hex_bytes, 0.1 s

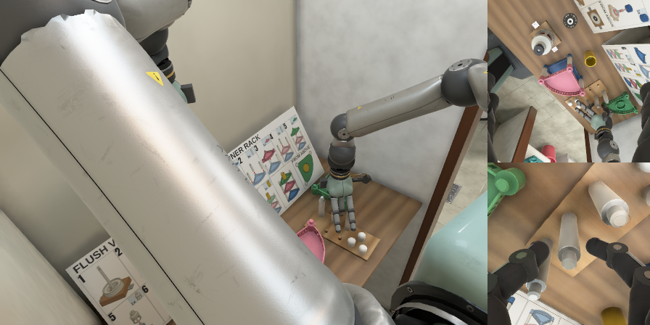R 207 830 716, -1 100 0, 7 0 -100, 33, tips 0 -27 144, 23 101 131, 0 23 147, -23 101 131. L -173 381 509, 0 100 -1, -10 1 100, 126, tips 0 76 145, 23 -74 147, 0 -74 147, -23 -74 147. Base. Camera 916, -8 64 76, 99 12 0

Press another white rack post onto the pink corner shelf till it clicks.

8007FC807800800800C398007E480C80080C7F980081F80B80080C7F9800800800800800800000800800800800800800800800800800800800800800800
